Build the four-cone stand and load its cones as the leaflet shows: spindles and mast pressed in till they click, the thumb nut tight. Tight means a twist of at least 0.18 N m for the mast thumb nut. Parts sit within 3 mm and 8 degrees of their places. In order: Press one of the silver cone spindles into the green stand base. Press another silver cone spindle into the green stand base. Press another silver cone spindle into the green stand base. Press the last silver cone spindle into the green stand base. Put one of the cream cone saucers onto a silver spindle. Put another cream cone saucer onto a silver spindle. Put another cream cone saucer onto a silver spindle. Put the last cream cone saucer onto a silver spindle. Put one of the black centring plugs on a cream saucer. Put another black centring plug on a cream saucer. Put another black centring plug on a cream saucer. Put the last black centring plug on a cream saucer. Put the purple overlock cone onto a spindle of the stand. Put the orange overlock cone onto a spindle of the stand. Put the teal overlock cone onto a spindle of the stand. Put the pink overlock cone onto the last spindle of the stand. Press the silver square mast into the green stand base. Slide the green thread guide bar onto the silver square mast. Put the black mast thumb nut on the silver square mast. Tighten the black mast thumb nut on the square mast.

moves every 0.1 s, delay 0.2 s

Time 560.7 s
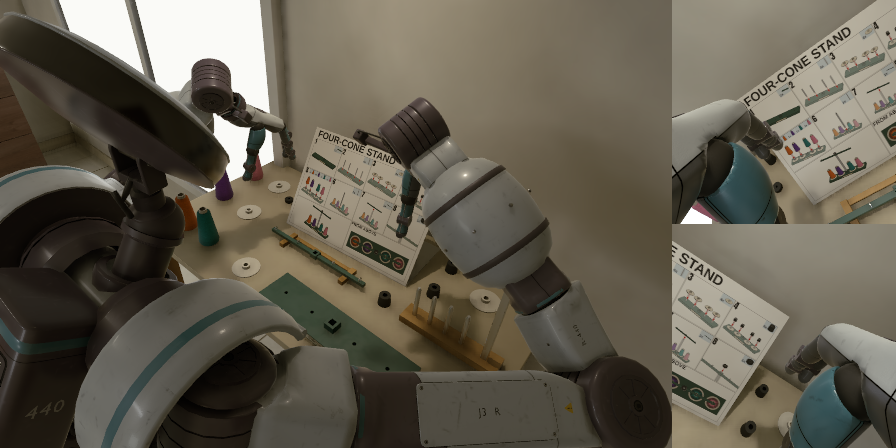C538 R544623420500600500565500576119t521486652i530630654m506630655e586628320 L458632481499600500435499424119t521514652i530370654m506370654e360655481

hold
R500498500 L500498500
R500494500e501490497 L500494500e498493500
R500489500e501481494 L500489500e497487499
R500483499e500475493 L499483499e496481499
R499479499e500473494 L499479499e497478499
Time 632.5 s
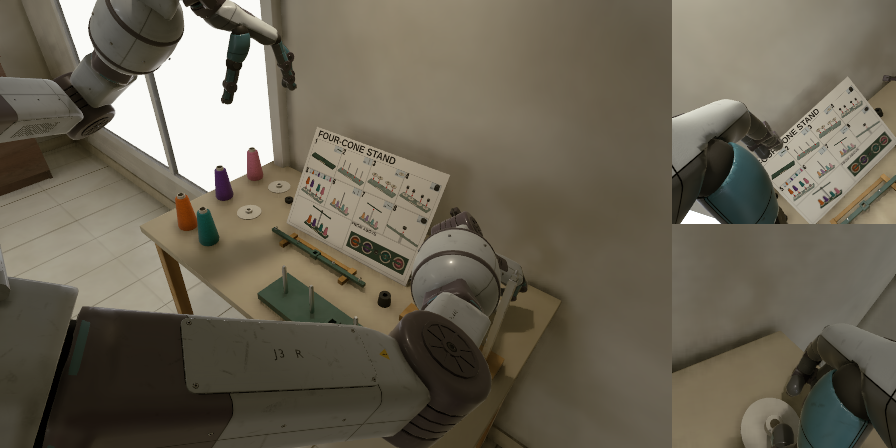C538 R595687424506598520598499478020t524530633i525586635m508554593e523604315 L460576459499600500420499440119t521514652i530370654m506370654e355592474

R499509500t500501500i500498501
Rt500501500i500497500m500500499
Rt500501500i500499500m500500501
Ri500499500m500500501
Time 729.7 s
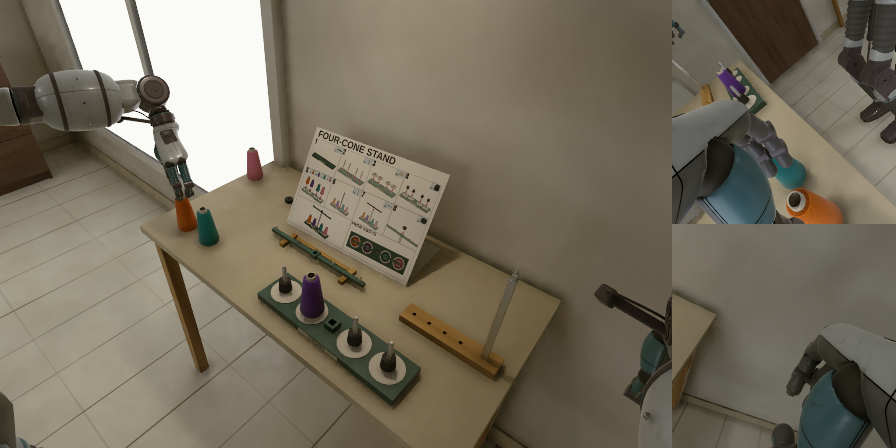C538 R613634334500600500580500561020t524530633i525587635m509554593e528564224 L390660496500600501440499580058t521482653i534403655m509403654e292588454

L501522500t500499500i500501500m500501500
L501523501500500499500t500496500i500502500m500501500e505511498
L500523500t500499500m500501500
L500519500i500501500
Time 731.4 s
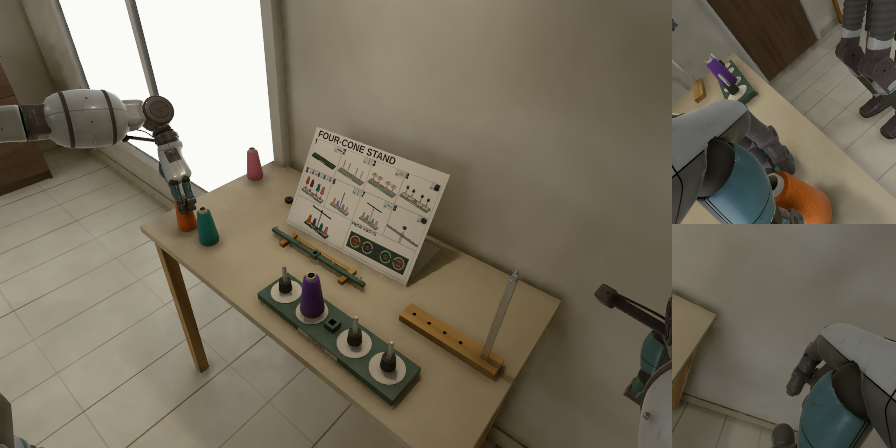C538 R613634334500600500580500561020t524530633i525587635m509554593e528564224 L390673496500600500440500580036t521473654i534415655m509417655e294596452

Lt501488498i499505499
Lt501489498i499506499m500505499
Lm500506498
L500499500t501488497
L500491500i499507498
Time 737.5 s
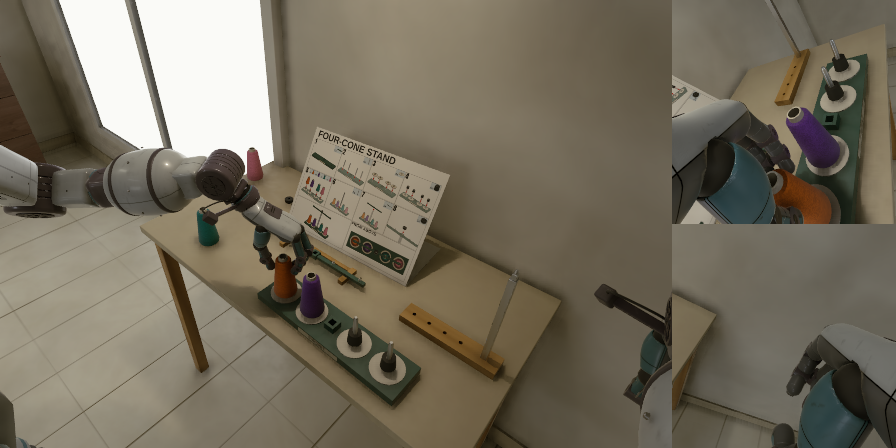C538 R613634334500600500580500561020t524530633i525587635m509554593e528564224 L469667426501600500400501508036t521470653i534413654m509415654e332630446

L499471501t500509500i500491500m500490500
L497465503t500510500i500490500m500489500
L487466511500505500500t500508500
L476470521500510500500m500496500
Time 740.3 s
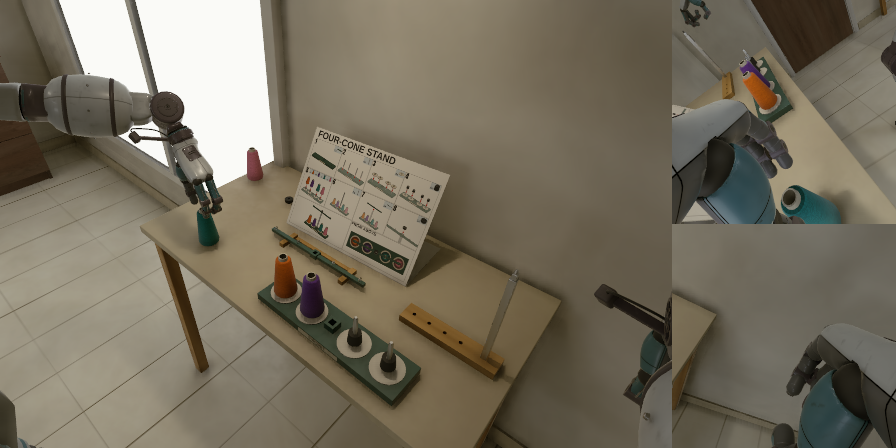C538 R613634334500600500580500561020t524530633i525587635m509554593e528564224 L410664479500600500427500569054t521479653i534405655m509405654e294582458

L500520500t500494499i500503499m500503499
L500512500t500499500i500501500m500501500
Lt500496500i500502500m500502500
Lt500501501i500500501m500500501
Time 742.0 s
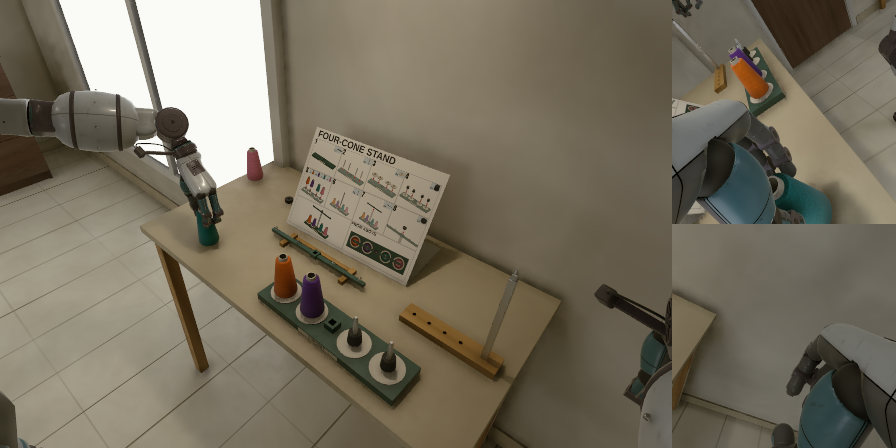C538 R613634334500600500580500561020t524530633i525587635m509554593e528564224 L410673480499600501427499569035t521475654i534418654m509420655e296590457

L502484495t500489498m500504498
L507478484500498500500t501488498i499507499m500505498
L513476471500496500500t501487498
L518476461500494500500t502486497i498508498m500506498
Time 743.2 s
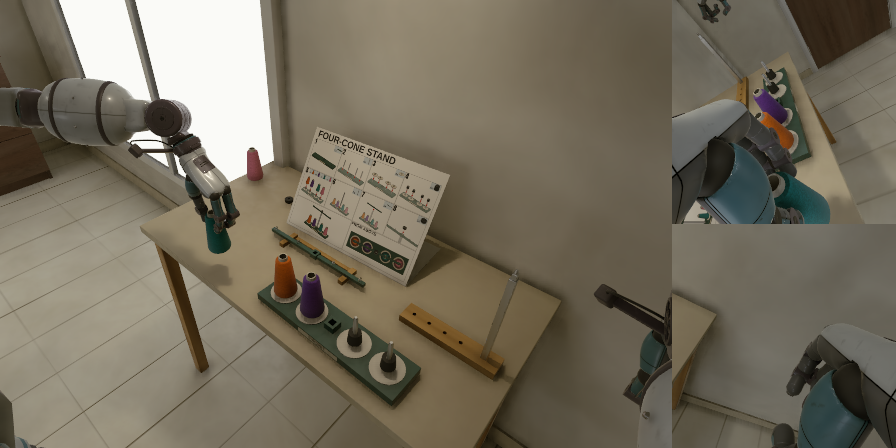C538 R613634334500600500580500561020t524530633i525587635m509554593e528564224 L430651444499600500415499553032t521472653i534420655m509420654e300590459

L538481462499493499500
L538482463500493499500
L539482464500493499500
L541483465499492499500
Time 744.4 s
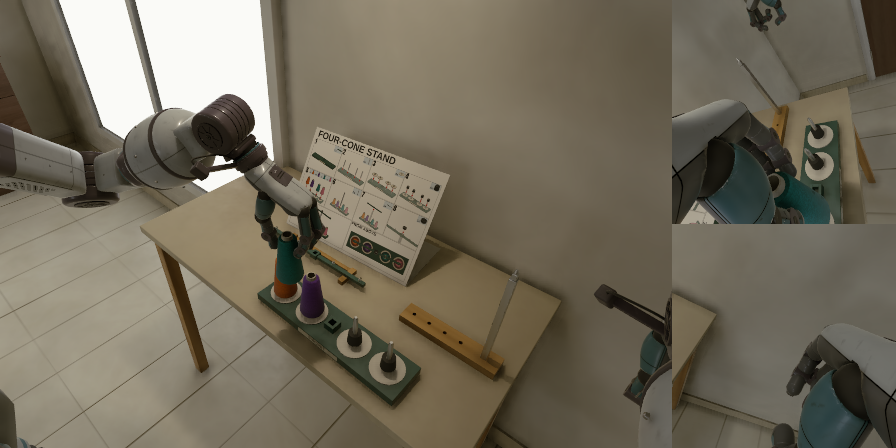C538 R613634334500600500580500561020t524530633i525587635m509554593e528564224 L479632402499600498403499524032t521472653i534420655m509420654e363628452

L550507480500492499500
L544518484500493499500
L535526489500494499500
L520529495
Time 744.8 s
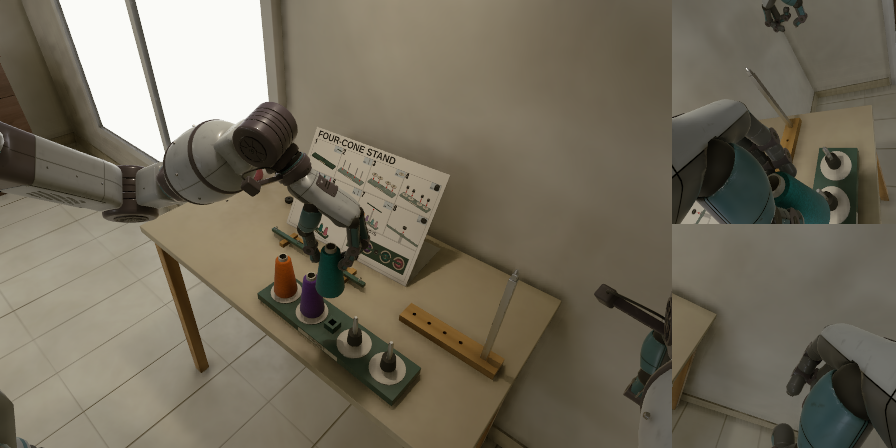C538 R613634334500600500580500561020t524530633i525587635m509554593e528564224 L502632391498600497401499512032t521472653i534420655m509420654e391633441

L508525499500499499500
L501515501t502483497i499510497m499507498
L500506501
hold
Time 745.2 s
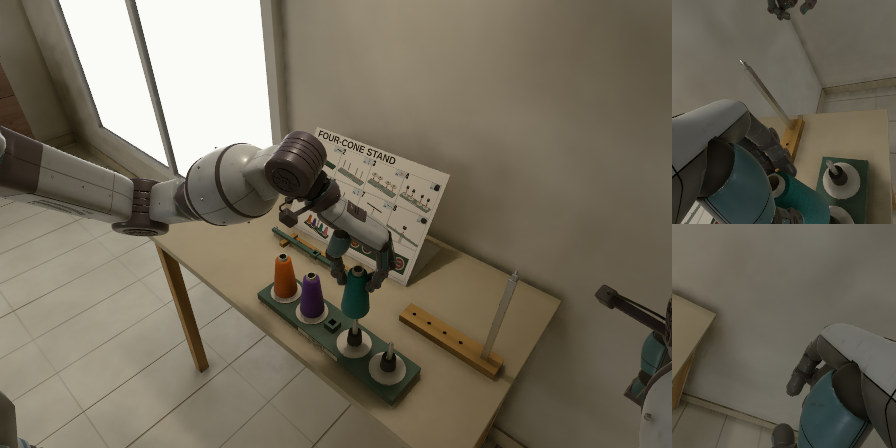C538 R613634334500600500580500561020t524530633i525587635m509554593e528564224 L510642388498600497400498508032t521472653i534420655m509420654e392636437

hold
L500503500
L501505500499499500500
L501508500
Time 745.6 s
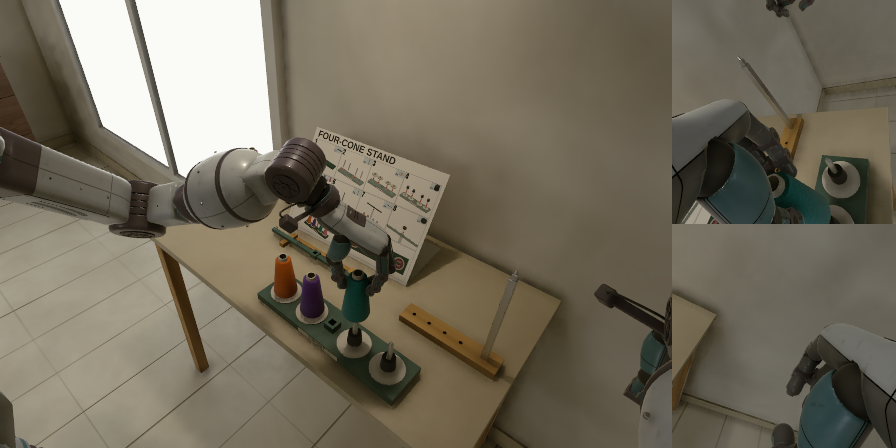C538 R613634334500600500580500561020t524530633i525587635m509554593e528564224 L510643389499600497400499508032t521472653i534420655m509420655e392636437

L500510500
L500513500
L500516501
L500522501
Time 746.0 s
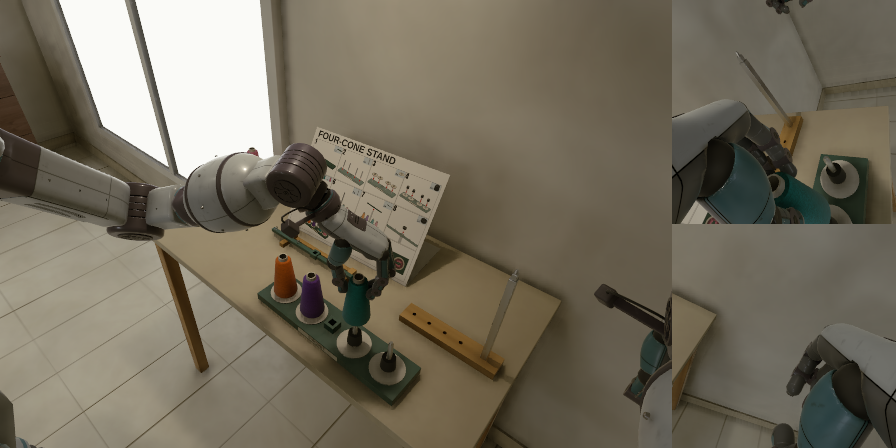C538 R613634334500600500580500561020t524530633i525587635m509554593e528564224 L511646388499600496400499507032t521472653i534420655m509420655e390638436

L499528500
L500531500
L500530500
L500526500
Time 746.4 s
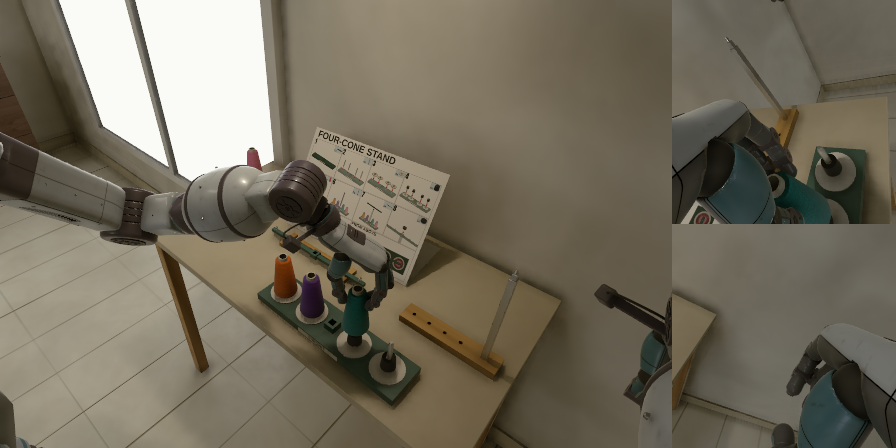C538 R613634334500600500580500561020t524530633i525587635m509554593e528564224 L511655389499600496400499507032t521472653i534420655m509420655e387640434

L500520500
L499511500
hold
hold
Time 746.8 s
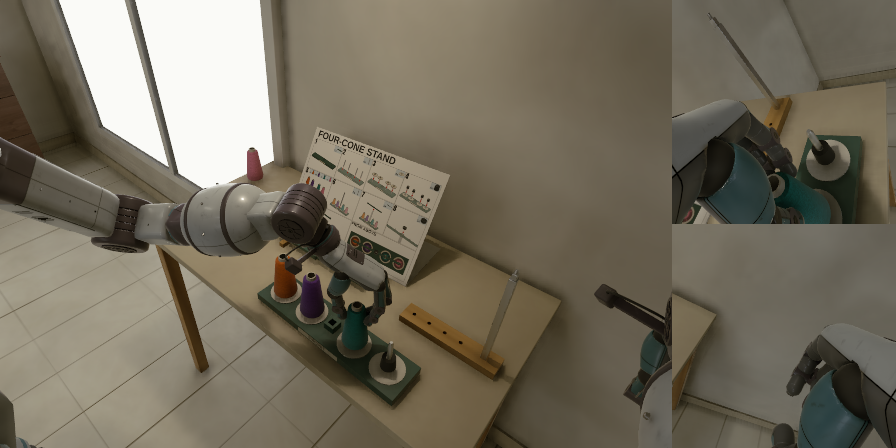C538 R613634334500600500580500561020t524530633i525587635m509554593e528564224 L511666389499600496400499507032t521472653i534420655m509420655e383643432

hold
Lt501491499i499505499m500503499
Lt500501500i500501500m500501500
L500500500i500499500m500499500
hold
Lt500500499i500499500m500499500
L500499500t500501500i500499500m500499500
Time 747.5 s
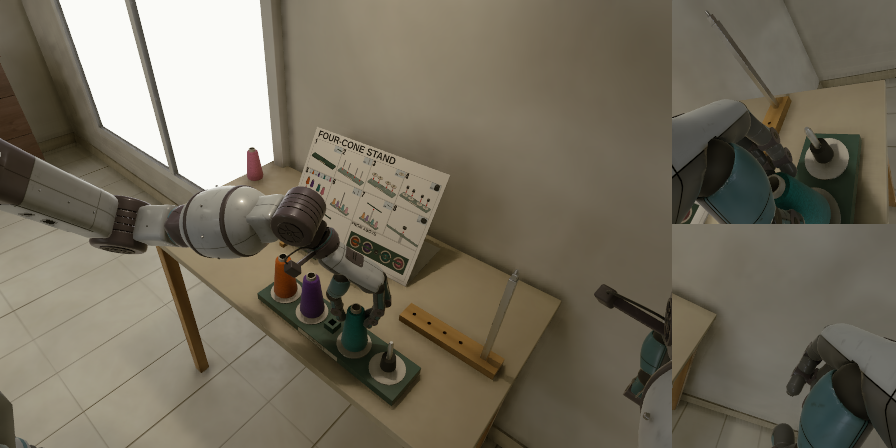C538 R613634334500600500580500561020t524530633i525587635m509554593e528564224 L510667389499600496400499507035t521474653i534419655m509419655e382643432

L500491500t500505500i500495500m500494500
L500482500t500507500i499487499m500487499
L500472501t500508500i499486500m500487500
L499467503t500509500i500488500m500488500
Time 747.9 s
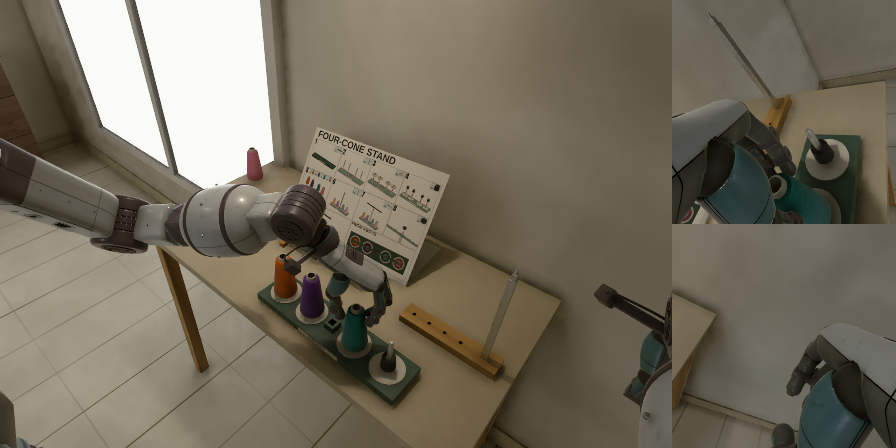C538 R613634334500600500580500561020t524530633i525587635m509554593e528564224 L510665389499600496400499507042t521477653i534415655m509415655e383643432

L495468513i500493500
L489473525t500502500
L482482538500499500500
L478488545500499500500t500498500
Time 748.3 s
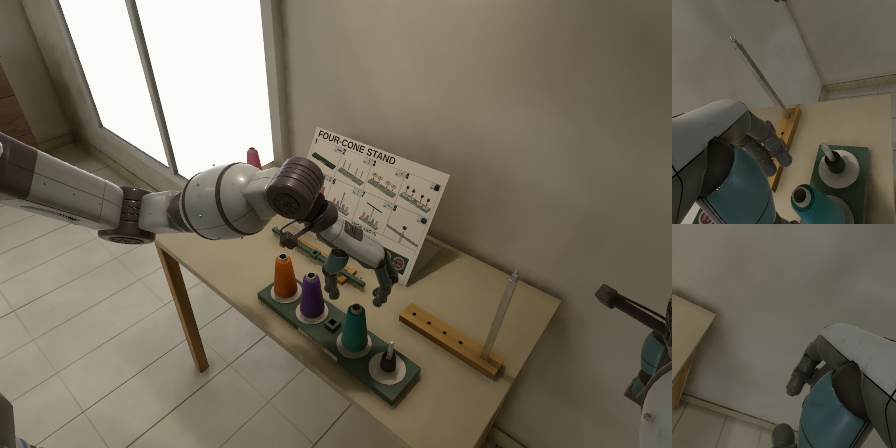C538 R613634333500600500580500561020t524530633i525587635m509554593e528564224 L508651394499600496400499507066t521486653i534400655m509400655e384638437

L476494549500498501500
L476497550e465484524
L476500550500498500500
L477500551
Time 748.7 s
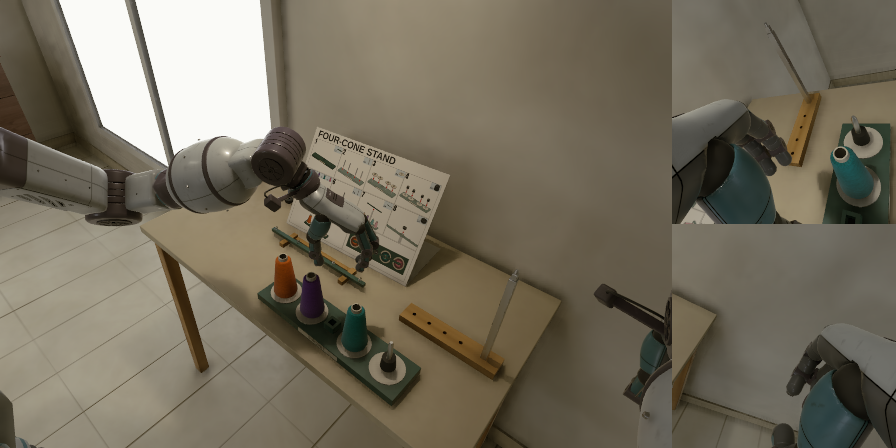C538 R613634334500600500580500561020t524530633i525587635m509554593e528564224 L500647411499600496400499505064t521485653i534400655m509400655e375634445

L477500550500498500500
L476501550
L476503550501499501500
L476502550501498500500
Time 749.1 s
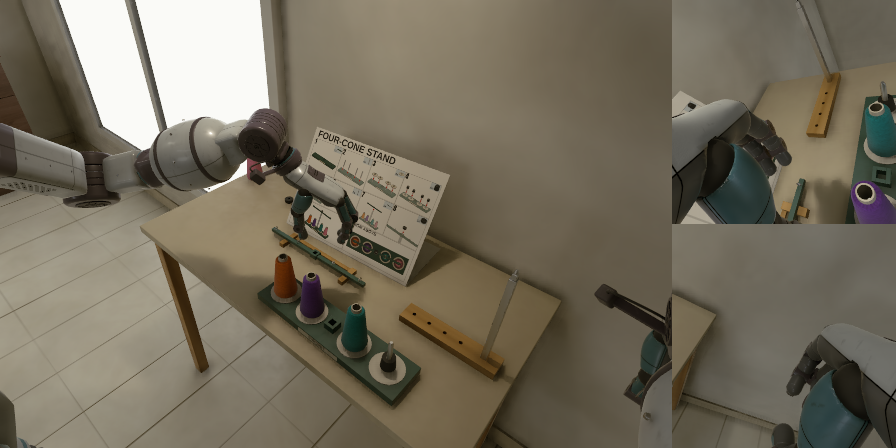C538 R613634334500600500580500561020t524530633i525587635m509554593e528564224 L491647432500600496400500503064t521485653i534400655m509400655e360628453

L477502550
L476503550500498500500
L476503550
L476503550501498501500
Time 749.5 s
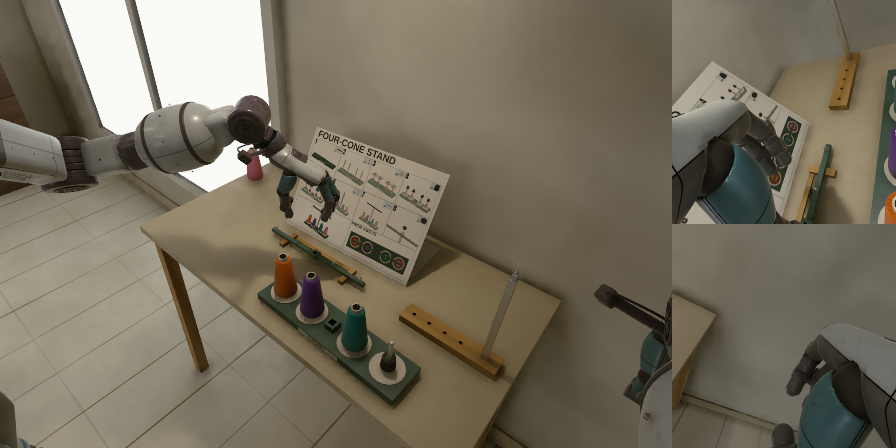C538 R613634334500600500580500561020t524530633i525587635m509554593e528564224 L481648454500600497400500501064t521485653i534400655m509400655e347621458

L477503550
L477503550501498500500
L477504550
L476504550501498500500
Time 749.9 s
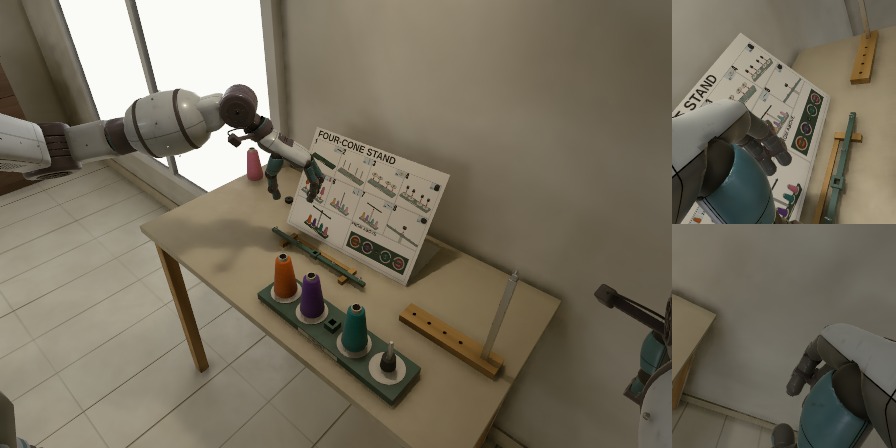C538 R613634334500600500580500561020t524530633i525587635m509554593e528564224 L471649475499600498400499498064t521485653i534400655m509400655e337614461

L476504550
L476503550500498500500
L476504550
L477503550501498500500
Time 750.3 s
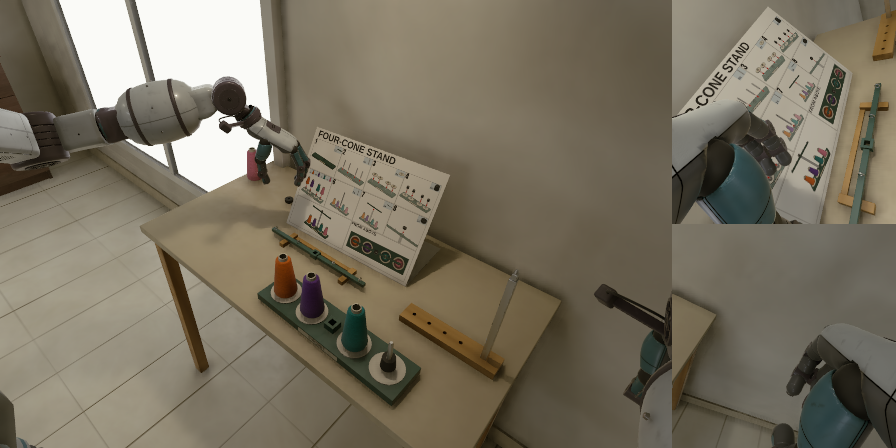C538 R613634334500600500580500561020t524530633i525587635m509554593e528564224 L462651496500600499400500496064t521485653i534400655m509400655e331608463

L477504549
L476504549501498500500
L476505550501498500500
L477505550501498501500
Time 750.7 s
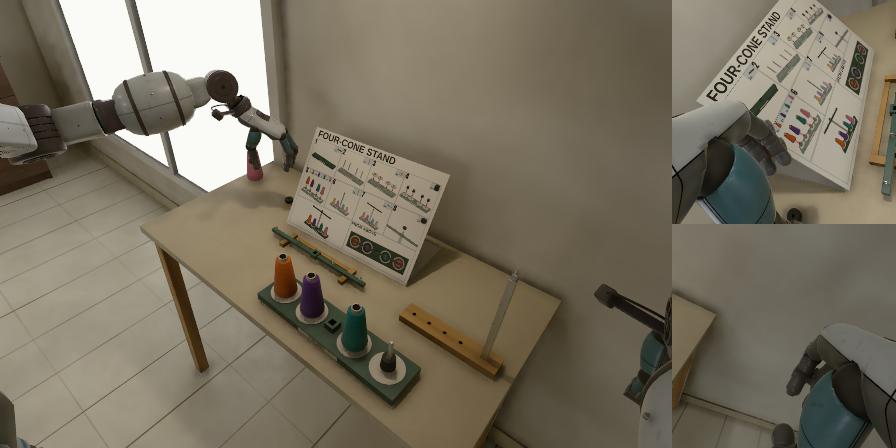C538 R613634334500600500580500561020t524530633i525587635m509554593e528564224 L452653518500600499400500494064t521485653i534400655m509400655e329605464

L477504550501498501500
L477504549
L477505549502498500500
L477506549
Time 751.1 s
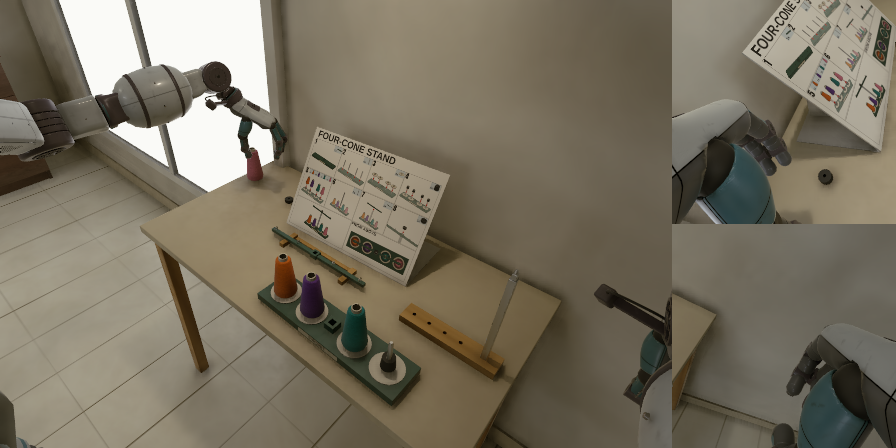C538 R613634334500600500580500561020t524530633i525587635m509554593e528564224 L442654539500600499400500491064t521485653i534400655m509400655e332603466

L477507548501498501500
L479507544
L485509533
L491509522
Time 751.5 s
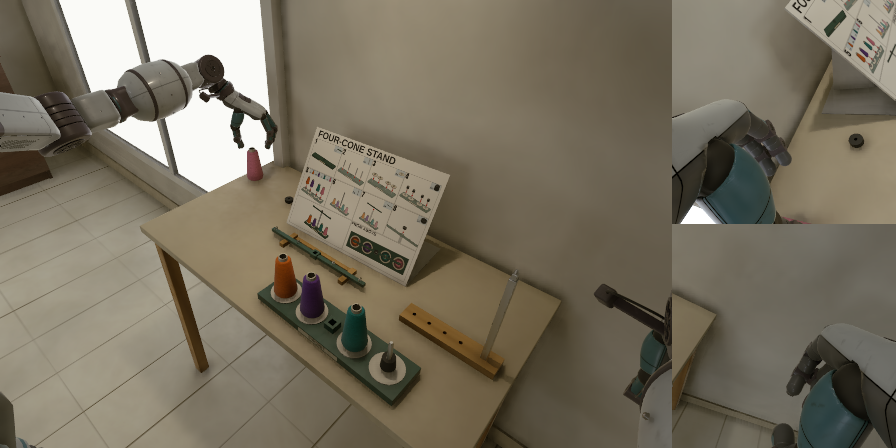C538 R613634334500600500580500561020t524530633i525587635m509554593e528564224 L433657560500600499401500489064t521485653i534400655m509400655e341601469

L496506511
hold
hold
hold
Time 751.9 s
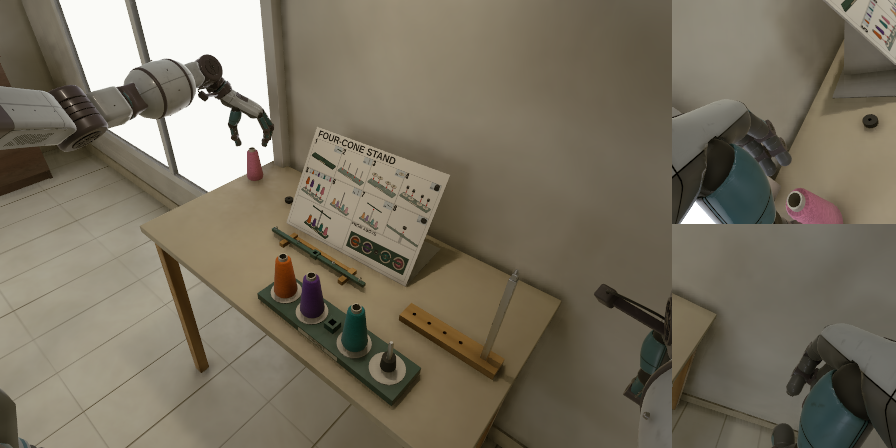C538 R613634334500600500580500561020t524530633i525587635m509554593e528564224 L429660568500600500401500489064t521485653i534400655m509400655e350599472

L500508500t500498500i500502500m500502500
L500516500t500495500i500505500m500505500
L501522500
L501523500501500500500t500495500i500505500m500505500
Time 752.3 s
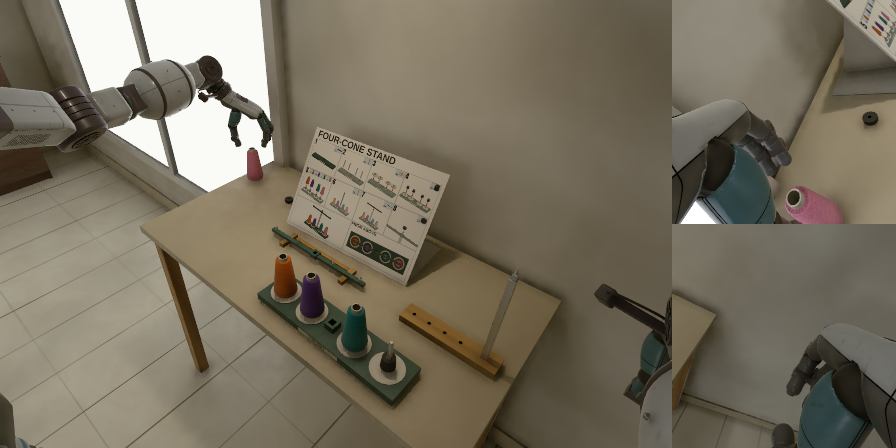C538 R613634334500600500580500561020t524530633i525587635m509554593e528564224 L429662568499600500401499488062t521484653i534401655m509401655e350599471

L501522500t500496500i500505500m500504500
L500519500t500496500
L500510500t500498500i500501500
Lt501493499i500503499m500504499
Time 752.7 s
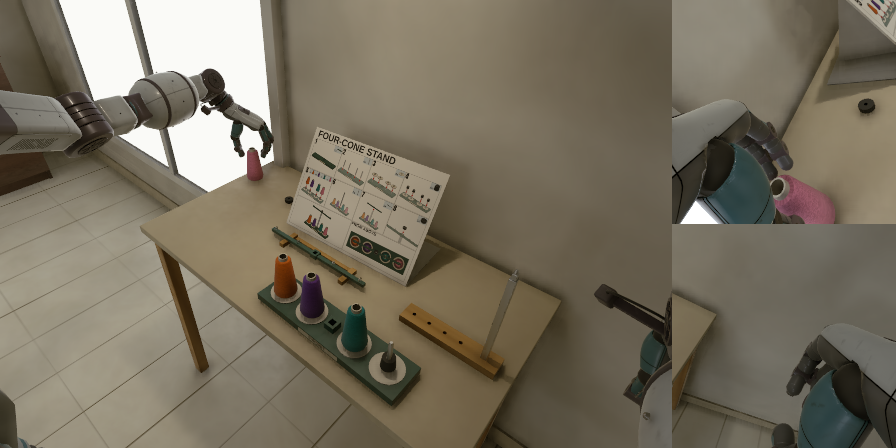C538 R613634334500600500580500561020t524530633i525587635m509554593e528564224 L429671568499600501401500488050t521478653i534408655m509407655e353602470

L500500500t500501500i501500500m501500500
Lt500501500i500499500m500499500
Lt500500501i500500501m500501501
L500501500t500496500i500504500m500505500
L500502500t500495500i500505500
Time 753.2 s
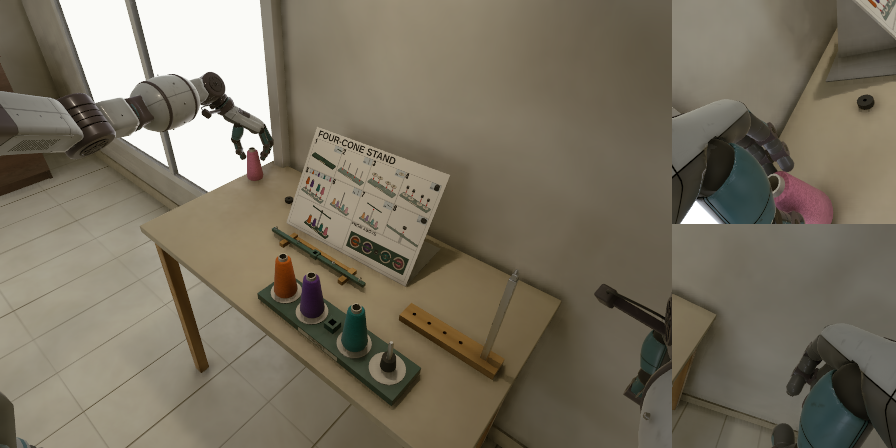C538 R613634334500600500580500561020t524530633i525587635m509554593e528564224 L429673568499600501401499488047t521476653i534409654m509409654e355602470

Lt500495500i500505500m500505500
Lt500501500i500505500m500505500
Li500505500m500505500
Li500505500m500505500
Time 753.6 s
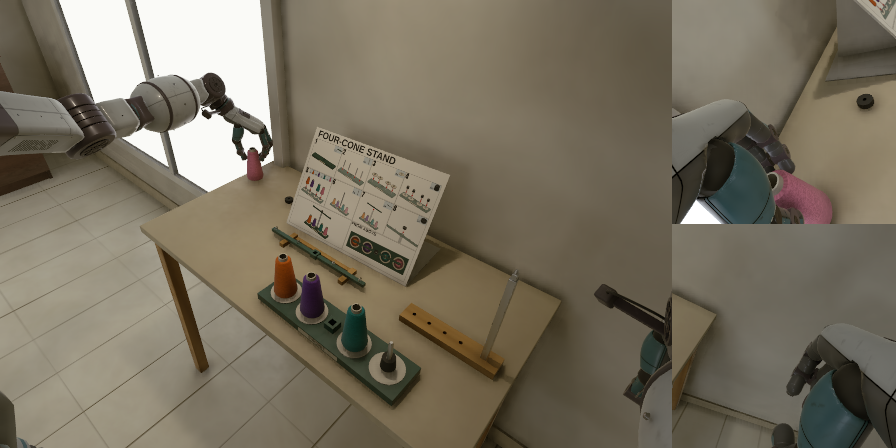C538 R613634334500600500580500561020t524530633i525587635m509554593e528564224 L429673568499600501401499488036t522471653i534414655m509415655e355603470

Lt500499500i500501500m500501500
Lt500492499i499502499m500501499
Lt501485497i499504498m500504498
L500499500t501482496i499507498m500507497
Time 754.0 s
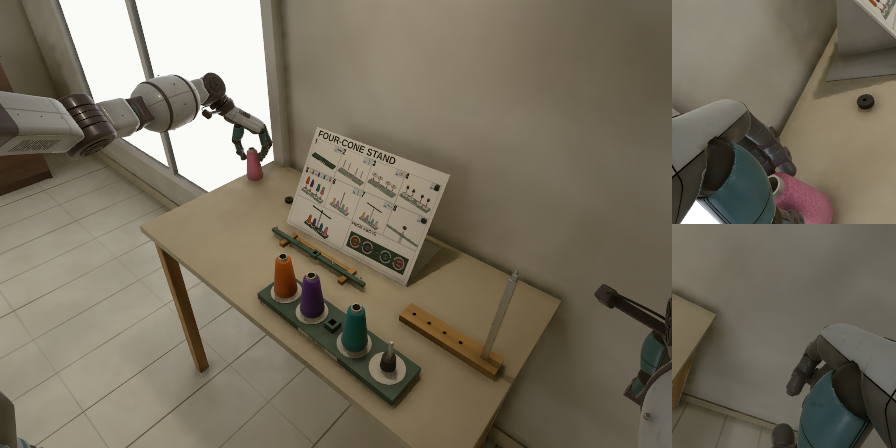C538 R613634334500600500580500561020t524530633i525587635m509554593e528564224 L430673568499600501401499488036t521474653i534417655m509418655e355603470

L501491499i499508498
L502481496i499509498m499508497e485495501
L508473484e473497499
L514470471
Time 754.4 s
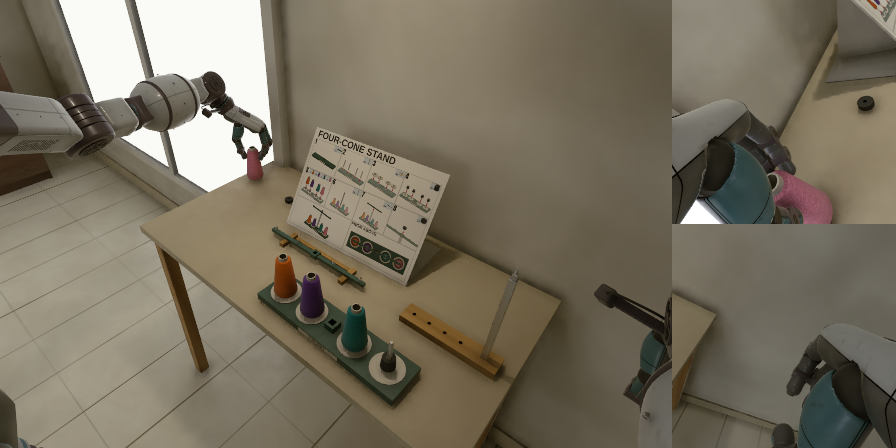C538 R613634334500600500580500561020t524530633i525587635m509554593e528564224 L430671568499600501401499488032t521470653i534417654m509418654e354603470

L520473460
L523476456
L525480453499500499500
L525482452
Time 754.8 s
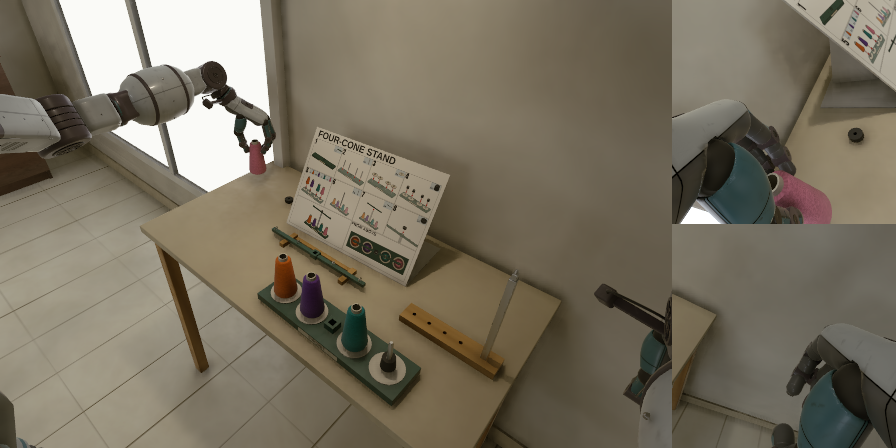C538 R613634334500600500580500561020t524530633i525587635m509554593e528564224 L436660555499600502401499488032t521470653i534418654m509419654e341602469

L525484452
L525485452
L525485452
L525486452
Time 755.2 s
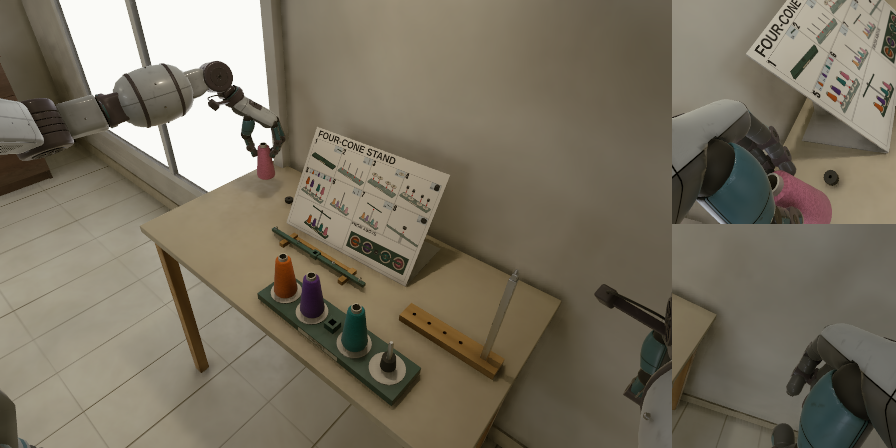C538 R613634334500600500580500561020t524530633i525587635m509554593e528564224 L446652534499600502401499488032t521470653i534418654m509419654e332603466

L526487451e499500499
L526487451
L526486452
L526489451498501500500
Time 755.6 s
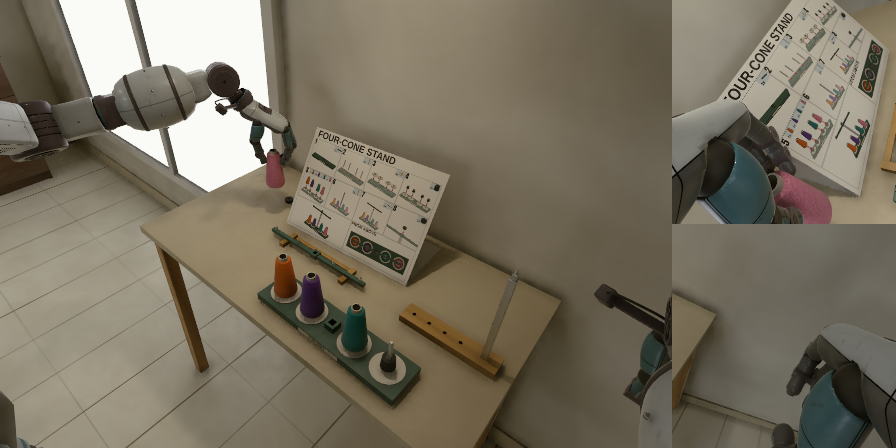C538 R613634334500600500580500561020t524530633i525587635m509554593e528564224 L457647514499600501401499488032t521470653i534418654m509419654e330604465

L526489451
L526488451
L525489450
L525489451
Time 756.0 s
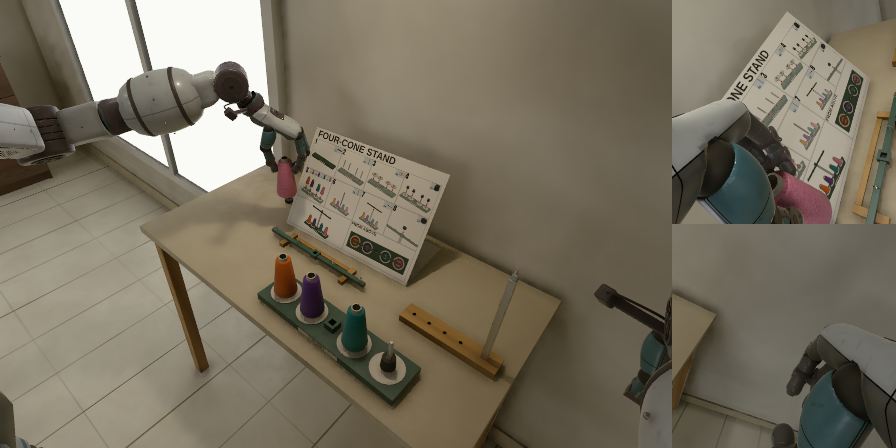C538 R613634334500600500580500561020t524530633i525587635m509554593e528564224 L467642493499600500401499489032t521470653i534418654m509419654e333606465

L526490451499500499500
L526490451
L526490451499500500500
L526490450
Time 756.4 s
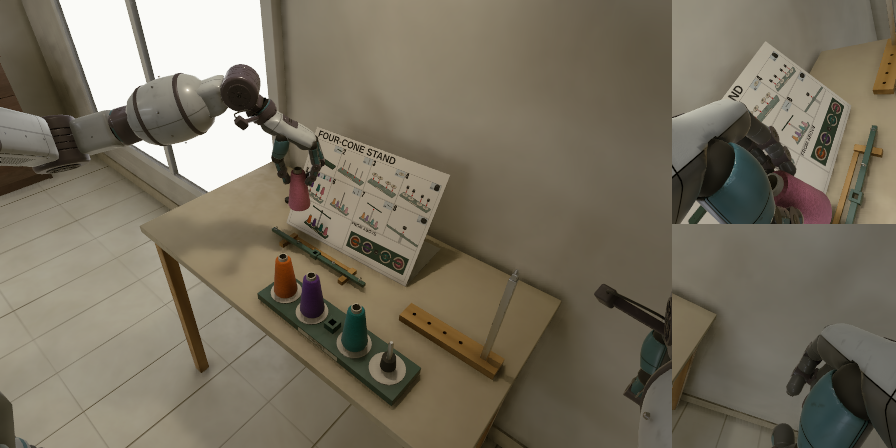C538 R613634334500600500580500561020t524530633i525587635m509554593e528564224 L478637472500600500401500489032t521470653i534418654m509419654e341611464

L526491450
L526491450
L526493450499501500500
L526492450
